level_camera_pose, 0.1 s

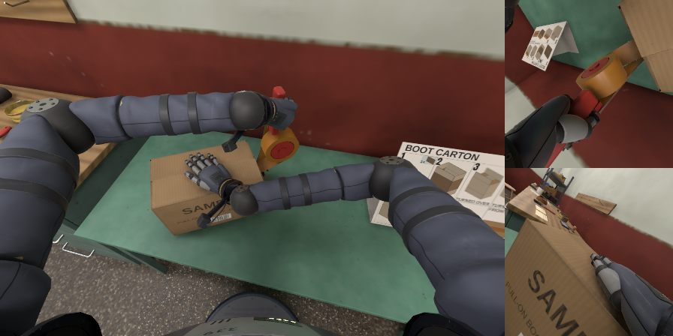R -145 550 357, -28 90 32, -60 -43 68, 28, tips 50 105 74, 27 143 97, 5 153 102, -18 145 98, -40 123 85. L 61 349 495, -3 23 97, -84 -54 11, 0, tips 38 -68 105, 21 -43 81, 6 -30 81, -7 -26 74, -17 -27 72. Base. Head 0 52. Camera 1460, 0 79 62, 100 0 0
R464638339472590532440457568028t500500500i500500500m500500500r500500500l500500500 L515587374497523597416446511000t500500500i500500500m500500500r500500500l500500500 B500500500 E500500

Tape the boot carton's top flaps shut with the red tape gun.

R464640339475592530440461570013t500500501i501496504m498494506r500499501l500500499 L515585374498525597418444512000t498493494i500501497r499500498l502499497 E500499
